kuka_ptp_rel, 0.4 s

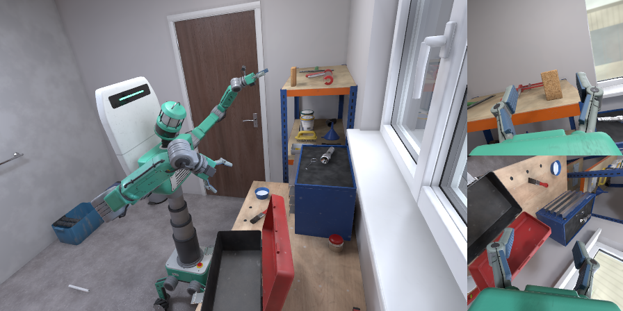R joints 136 61 76 78 -45 -86 59, 521 -395 472, 32 60 -73, 43 59 68, 96. L joints 134 74 94 101 -131 -38 -134, 529 503 712, 94 -1 34, 0 -100 -2, 95. Torso joints 343. Base. Camera 857 -1151 950, -31 85 -43, 95 29 -11

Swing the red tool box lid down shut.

R: PTP_REL {A1 -0.96, A2 -3.69, A3 -1.35, A4 -4.13, A5 -6.90, A6 -1.18, A7 -15.66}
L: PTP_REL {A1 0.02, A2 0.02, A3 0.01, A4 0.06, A5 -0.01, A6 -0.03, A7 0.02}
